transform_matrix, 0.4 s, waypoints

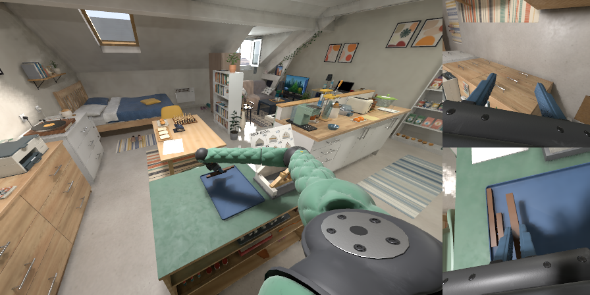R 760 -507 937, -8 -59 -80, -99 14 0, 13. L 597 392 1097, 57 -9 -82, -77 28 -57, 70. Base. Camera 135 -51 1610, 68 -50 -53, -59 -81 1
right matrix: -0.112 -0.990 -0.082 0.760 -0.792 0.139 -0.595 -0.507 0.601 -0.002 -0.800 0.937; gripper: 0.013
left matrix: -0.278 -0.773 0.571 0.597 -0.956 0.280 -0.086 0.392 -0.093 -0.570 -0.817 1.097; gripper: 0.070
base: 0.000 0.000 0.000

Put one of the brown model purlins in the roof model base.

right matrix: 0.224 -0.961 0.163 0.704 -0.771 -0.277 -0.573 -0.557 0.596 0.003 -0.803 1.018; gripper: 0.000
left matrix: -0.278 -0.773 0.570 0.597 -0.956 0.281 -0.084 0.391 -0.095 -0.569 -0.817 1.098
